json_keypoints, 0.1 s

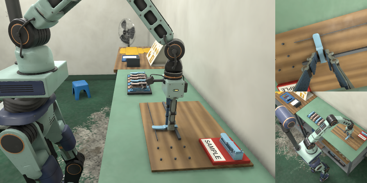R 553 -144 41, 0 0 -100, -2 100 0, 29. Base. Camera 394 -793 435, 5 93 -38, 100 -5 0
{"arm": {"points": [552.8, -143.8, 160.5, 553.4, -168.7, 40.6, 552.3, -119.7, 40.4]}, "base": [0.0, 0.0, 0.000]}

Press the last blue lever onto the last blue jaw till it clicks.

{"arm": {"points": [552.7, -143.7, 157.5, 553.4, -168.7, 37.6, 552.3, -119.7, 37.4]}, "base": [-0.1, 0.1, 0.000]}
